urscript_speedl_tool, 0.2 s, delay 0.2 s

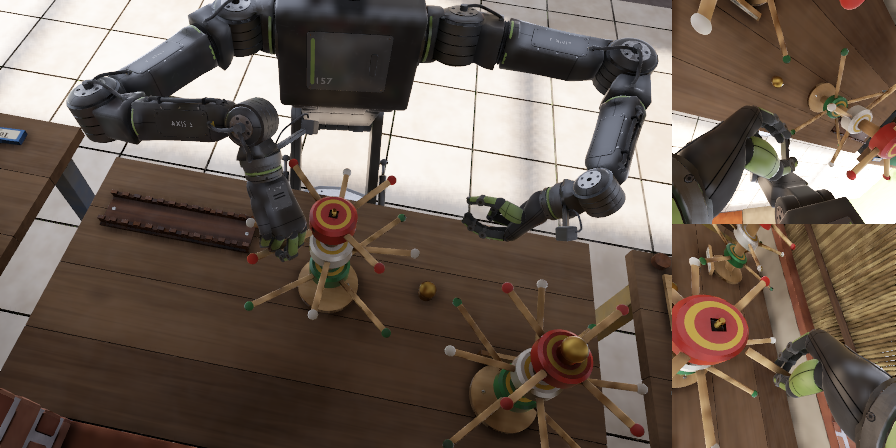R -59 760 421, -17 98 -13, 58 -1 -81, 7, tips 15 36 124, 24 58 126, 6 59 125, -10 42 56, -22 42 51. L 303 797 527, -86 21 46, -9 -96 27, 30, tips 15 -24 125, 23 -69 125, 6 -69 125, -10 -40 66, -22 -39 59. Base. Camera 1073, 4 85 52, 100 -5 0

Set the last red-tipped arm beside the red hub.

speedl(in_tool([0.001, -0.013, 0.005, 0.00, 0.00, 0.00]), a=5) # right
rq_move(255) # right
set_thumb([0.000, 0.000, 0.000]) # right
set_index([0.000, 0.000, 0.000]) # right
set_middle([0.000, 0.000, 0.000]) # right
set_ring([0.000, 0.000, 0.000]) # right
set_little([0.000, 0.000, 0.000]) # right
speedl(in_tool([0.000, 0.000, 0.000, 0.00, 0.00, 0.00]), a=5) # left
rq_move(174) # left
set_thumb([0.000, 0.000, 0.000]) # left
set_index([0.000, 0.000, 0.000]) # left
set_middle([0.000, 0.000, 0.000]) # left
set_ring([0.000, 0.000, 0.000]) # left
set_little([0.000, 0.000, 0.000]) # left
set_base([0.000, 0.000, 0.00])
